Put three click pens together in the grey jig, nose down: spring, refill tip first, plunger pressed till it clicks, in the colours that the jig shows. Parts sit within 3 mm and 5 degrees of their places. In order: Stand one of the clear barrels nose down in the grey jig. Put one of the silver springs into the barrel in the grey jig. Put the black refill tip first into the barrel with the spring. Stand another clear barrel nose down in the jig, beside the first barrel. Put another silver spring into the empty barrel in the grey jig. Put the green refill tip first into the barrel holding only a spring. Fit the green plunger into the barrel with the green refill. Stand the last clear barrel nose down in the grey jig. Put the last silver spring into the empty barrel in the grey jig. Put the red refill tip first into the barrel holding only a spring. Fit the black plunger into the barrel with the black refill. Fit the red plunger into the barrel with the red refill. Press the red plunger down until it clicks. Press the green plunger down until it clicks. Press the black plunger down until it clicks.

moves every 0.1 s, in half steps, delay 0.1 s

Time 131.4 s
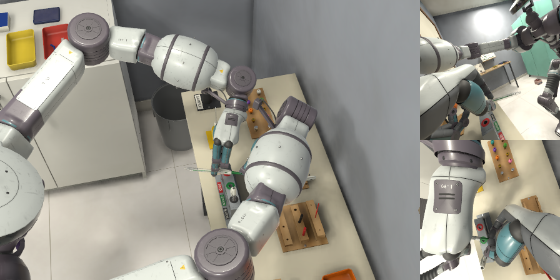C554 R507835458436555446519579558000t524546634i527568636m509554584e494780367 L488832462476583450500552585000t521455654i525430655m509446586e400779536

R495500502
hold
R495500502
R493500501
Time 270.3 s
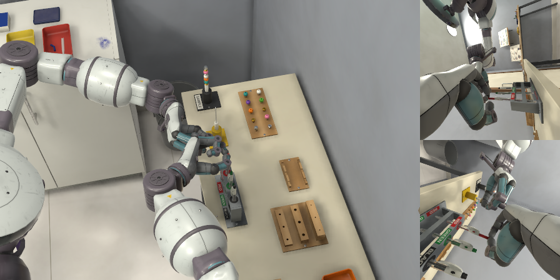C554 R498820465593527523477497597000t524547633i527568635m509555584e499776326 L484832477589515458532543584011t524464633i526420635m509445593e339815549

L520518467529502484500
L520518467528500486500
L520516467526500485500
L524512472522500489500
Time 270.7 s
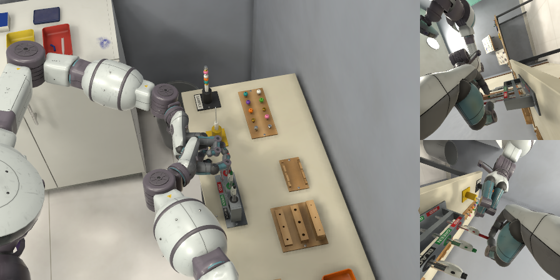C554 R498820465593527523477497597000t524547633i527568635m509555584e499776326 L488836471591513460537521591011t524464633i526420635m509445593e344816549

L527510478514500494500
L527506483
L524506488
L522502489
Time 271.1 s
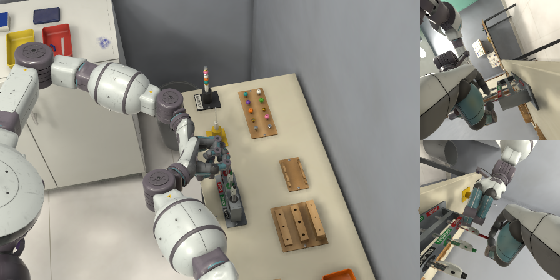C554 R498820465593527523477497597000t524547633i527568635m509555584e499776326 L493838467591512461538511592011t524464633i526420635m509445593e350818548

L518502492
L512502495500500500500
hold
hold
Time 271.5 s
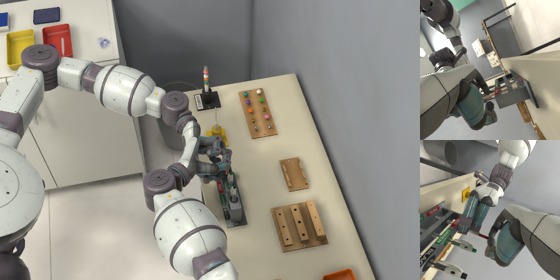C554 R498820465593527523477497597000t524547633i527568635m509555584e499776326 L497838465591512461538511592011t524464633i526420635m509445593e353819548

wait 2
Lt500499500i500502500
Lt500496500i500505500
hold
Li501505500
Lt500498500i501505500
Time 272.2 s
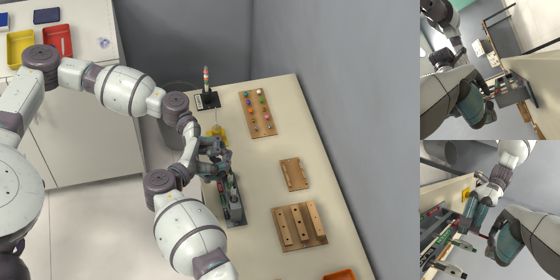C554 R498820465593527523477497597000t524547633i527568635m509555584e499776326 L497838465591512461538511592006t524461633i526424635m509445593e353819548

Lt500498500i501505500
Lt500497500i500505500
Lt500496500i500505500
Lt500496500i500505500
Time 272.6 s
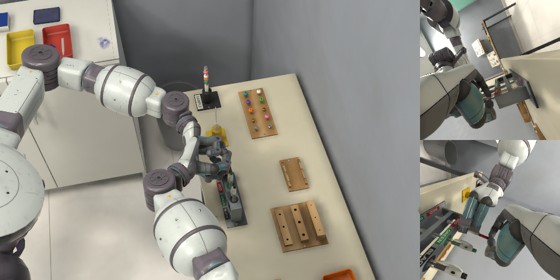C554 R498820465593527523477497597000t524547633i527568635m509555584e499776326 L497838465591512461538511592001t524459633i527430635m509445593e353819548

Lt500496500i500500499
Lt500500499i500501499
Lt501499499i501503498m500500498
Lt501498499i501505498m500501496
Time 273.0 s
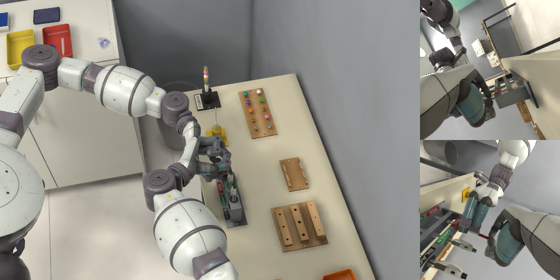C554 R498820465593527523477497597000t524547633i527568635m509555584e499776326 L497838465591512461538511592000t524456633i527431636m509445593e353819548

L499500502
Lt500497499m500500496
L499500502m500500496
Lm500500496
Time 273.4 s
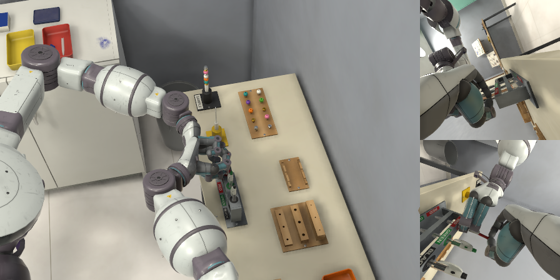C554 R498820465593527523477497597000t524547633i527568635m509555584e499776326 L496838465591512461538511592000t524456633i528432636m509446588e353819548

L497500501m500500496
hold
Lm500500497
L499500502
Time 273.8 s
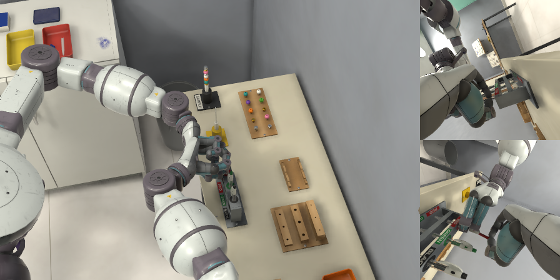C554 R498820465593527523477497597000t524547633i527568635m509555584e499776326 L496838465591512461538511592000t524456633i528432636m509446584e352819548

Lm500499498
hold
Ri501498499
hold
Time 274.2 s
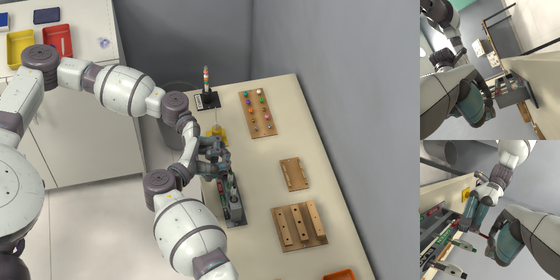C554 R498820465593527523477497597000t524547633i527568635m509555584e499776326 L496838465591512461538511592000t524456633i528432636m509445581e352819548

hold
Ri500498499
L502500501
R500496500 L502496501
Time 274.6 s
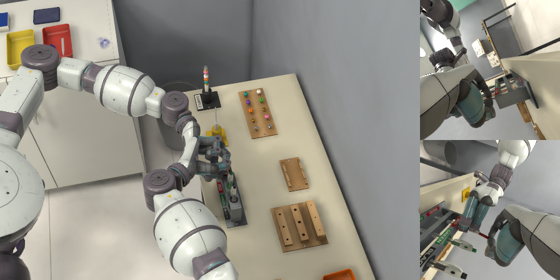C554 R498820465593527523477497597000t524547633i528568635m509555584e499776326 L496838465591512461538511592000t524456633i528432636m509445581e353819548

R500490500 L502490501
R500482500 L500480500
R498474499 L500474500
R498466499 L500466500
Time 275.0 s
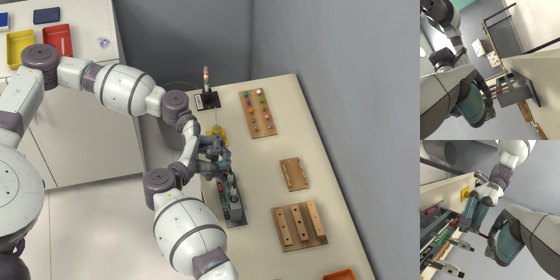C554 R498817465593527523477497597000t524547633i528567635m509555584e498774326 L496835465591512461538511592000t524456633i528432636m509445581e353817548

R500460500e496470495 L500460500
R500456500e493464496 L500454500e499490502
R500452500e492462494 L500452500e500478504
R500454500e492468494 L498454499e500476504
